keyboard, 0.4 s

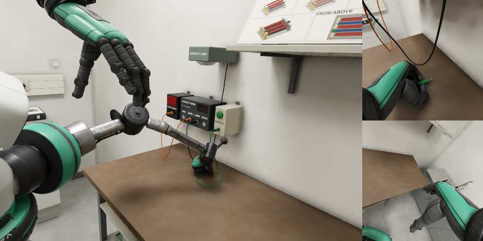R -114 68 380, 0 100 0, 98 0 -21, 96, tips 15 -12 123, 21 106 124, 4 106 125, -13 107 122, -28 104 102. L 151 535 1009, 36 88 29, 61 1 -79, 3, tips 18 -33 105, 18 -58 107, 7 -44 73, -10 -40 65, -22 -40 58. Base. Camera 531, 1 27 96, 100 -5 0

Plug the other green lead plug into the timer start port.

L> a4 r20 s5 x3 middle 0 0 -4 ring 0 0 -3 little 0 0 -2
